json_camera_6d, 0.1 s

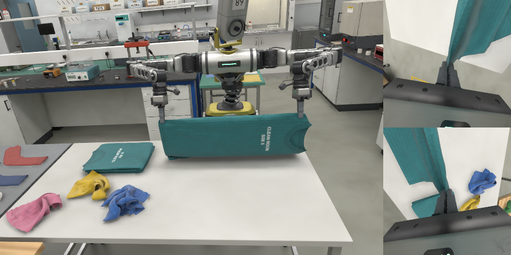R -140 -34 1327, 6 98 18, -11 18 -98, 3. L 489 -56 1249, 6 98 17, 11 -18 98, 4. Base. Camera 1571, -8 -90 -42
{"right": {"position": [-0.140, -0.034, 1.327], "rotation": [0.992, -0.038, -0.118, -0.110, 0.181, -0.977], "gripper": 0.003}, "left": {"position": [0.489, -0.056, 1.249], "rotation": [-0.992, 0.036, 0.118, 0.110, -0.176, 0.978], "gripper": 0.004}, "base": [0.000, 0.000, 0.000]}

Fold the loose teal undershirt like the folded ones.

{"right": {"position": [-0.141, -0.020, 1.316], "rotation": [0.992, -0.035, -0.117, -0.109, 0.189, -0.976], "gripper": 0.001}, "left": {"position": [0.488, -0.042, 1.239], "rotation": [-0.993, 0.034, 0.117, 0.109, -0.184, 0.977], "gripper": 0.000}, "base": [0.000, 0.000, 0.000]}
